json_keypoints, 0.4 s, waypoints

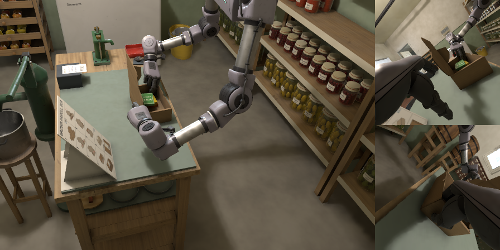R 333 -113 845, 25 21 -94, -17 97 17, 4, tips 15 33 123, 21 52 124, 5 52 124, -12 44 55, -28 40 51. L 423 197 920, 8 -55 -83, -15 82 -55, 96, tips 15 12 123, 26 -105 124, 5 -106 126, -11 -40 66, -27 -38 59. Base. Camera 518 1134 1726, -22 -72 -66, -97 24 6
{"right": {"points": [302.8, -138.4, 958.7, 335.2, -124.9, 843.3, 331.0, -101.4, 847.4], "thumb": [14.5, 33.2, 122.8], "index": [20.9, 52.4, 124.3], "middle": [5.0, 52.5, 124.3], "ring": [-11.9, 43.6, 55.2], "little": [-27.7, 40.0, 50.5]}, "left": {"points": [413.7, 261.9, 1019.8, 414.4, 244.1, 887.7, 432.1, 148.9, 951.5], "thumb": [14.8, 12.0, 123.0], "index": [25.9, -105.4, 124.5], "middle": [5.0, -106.4, 125.6], "ring": [-11.3, -40.4, 66.2], "little": [-27.1, -37.8, 59.2]}, "base": [0.0, 0.0, 0.000]}

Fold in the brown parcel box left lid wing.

{"right": {"points": [301.8, -138.0, 947.6, 332.9, -122.7, 832.3, 329.5, -103.3, 835.7], "thumb": [16.6, 48.5, 118.1], "index": [19.9, 45.5, 121.1], "middle": [5.0, 44.3, 120.7], "ring": [-11.6, 43.2, 55.7], "little": [-27.3, 39.2, 51.0]}, "left": {"points": [405.5, 264.3, 1021.0, 406.9, 246.4, 888.9, 424.3, 151.2, 953.0], "thumb": [14.9, 12.2, 123.3], "index": [26.3, -105.1, 124.7], "middle": [5.0, -105.9, 125.6], "ring": [-11.4, -40.4, 66.3], "little": [-27.2, -37.7, 59.0]}, "base": [0.1, 0.1, 0.000]}
